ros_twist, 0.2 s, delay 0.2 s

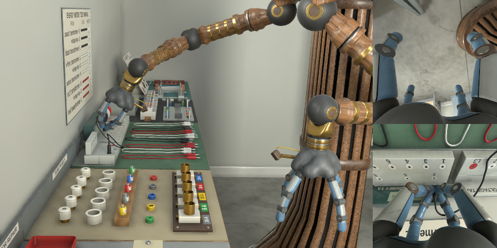R 832 -82 96, 49 5 -87, 59 71 37, 9, tips 0 -14 176, 13 0 176, 2 15 176, -15 -2 176. L 158 598 51, 0 0 -100, 45 -89 0, 195, tips 0 110 179, 110 0 179, 0 -110 179, -110 0 179. Base. Camera 550 1700 576, -3 -97 -25, -100 3 3

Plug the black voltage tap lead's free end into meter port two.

right_twist: {linear: {x: -0.001, y: 0.001, z: -0.032}, angular: {x: -0.04, y: 0.08, z: -0.04}}
right_gripper: {position: 0.000}
right_thumb: {thumb_x: 0.000, thumb_y: 0.000, thumb_z: 0.000}
right_index: {index_x: 0.000, index_y: 0.000, index_z: 0.000}
right_middle: {middle_x: 0.000, middle_y: 0.000, middle_z: 0.000}
right_ring: {ring_x: 0.000, ring_y: 0.000, ring_z: 0.000}
left_twist: {linear: {x: 0.000, y: 0.000, z: 0.000}, angular: {x: 0.00, y: 0.00, z: 0.00}}
left_gripper: {position: 0.195}
left_thumb: {thumb_x: 0.000, thumb_y: 0.000, thumb_z: 0.000}
left_index: {index_x: 0.000, index_y: 0.000, index_z: 0.000}
left_middle: {middle_x: 0.000, middle_y: 0.000, middle_z: 0.000}
left_ring: {ring_x: 0.000, ring_y: 0.000, ring_z: 0.000}
cmd_vel: {linear: {x: 0.000, y: 0.000}, angular: {z: 0.00}}
